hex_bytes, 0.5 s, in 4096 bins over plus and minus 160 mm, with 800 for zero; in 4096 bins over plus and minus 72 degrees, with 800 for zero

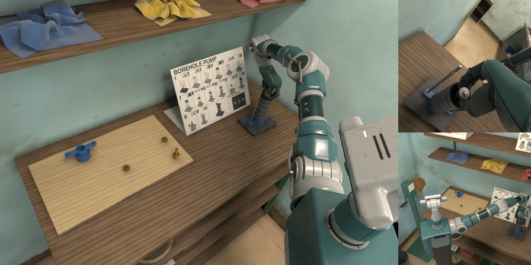R 391 703 937, 0 100 1, 70 0 -72, 17, tips 7 31 123, 24 60 124, 6 65 125, -10 41 58, -22 41 52. Base. Camera 886, 8 72 69, 99 -12 0

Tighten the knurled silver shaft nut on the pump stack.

8008067F38057FD818CCB7466528B28218A083580A8E685D8017FF80C7FB80180A800800800
